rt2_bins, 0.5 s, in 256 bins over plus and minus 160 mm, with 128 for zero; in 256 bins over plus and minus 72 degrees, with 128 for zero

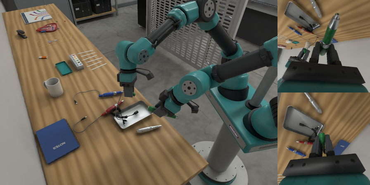R 701 14 216, 6 31 -95, 37 88 31, 12. L 597 149 228, 52 -25 -82, 43 90 0, 23. Camera 759 630 783, -12 -73 -67, -98 18 -1

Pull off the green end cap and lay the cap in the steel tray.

0 123 121 87 116 120 136 255 115 151 92 129 130 142 251
